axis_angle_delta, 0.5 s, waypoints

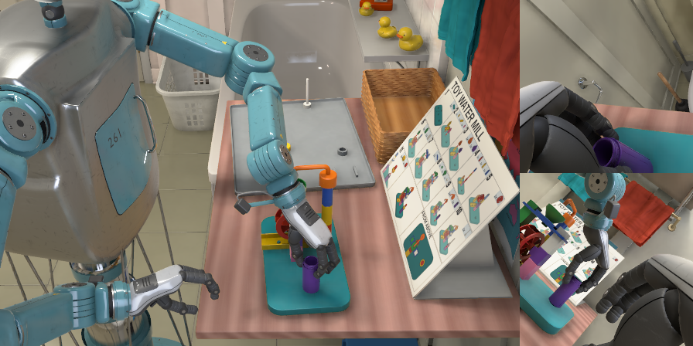R 310 -205 98, 60 30 -74, 66 34 67, 36, tips 15 21 125, 21 72 125, 5 73 126. L 495 -78 83, 0 1 -100, -88 48 1, 26, tips 16 -26 124, 21 -67 125, 4 -67 125. Base. Camera 579 -925 930, -16 79 -59, 98 18 -4

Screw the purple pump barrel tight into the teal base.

right position: 0.0 0.0 0.0; gripper: 3.6; thumb: 0.0 0.0 0.0; index: 0.0 0.1 0.0; middle: 0.0 0.1 -0.1
left position: 0.1 0.2 -0.1; rotation: 0.00 0.00 -1.00 45.4; gripper: 1.2; thumb: 0.0 -1.6 -0.4; index: -0.1 0.9 -0.2; middle: 0.0 0.5 -0.2
base: -0.1 0.0 0.0
